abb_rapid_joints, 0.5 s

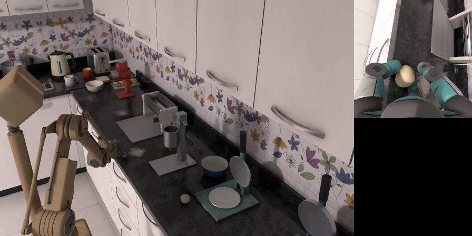R joints -52 41 145 0 37 60, 469 553 35, 50 63 -60, 87 -30 40, 43, tips 0 -36 120, 19 11 124, -32 18 120. Torso joints 94. Camera -10 -1034 1098, 42 78 -47, 88 -48 -1
MoveAbsJ [-51.5,41.4,145.3,0.2,36.9,60.0], vmax, fine, tool0;
g_MoveTo 42.7;
Set_thumb [0.0,-36.4,119.8];
Set_index [19.2,11.1,123.9];
Set_middle [-31.7,18.3,119.7];
Set_torso [93.9];

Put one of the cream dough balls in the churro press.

MoveAbsJ [-50.1,34.1,140.9,-0.3,37.0,60.7], vmax, fine, tool0;
g_MoveTo 22.6;
Set_thumb [0.0,-29.5,117.9];
Set_index [18.2,11.1,116.9];
Set_middle [-23.7,14.3,117.7];
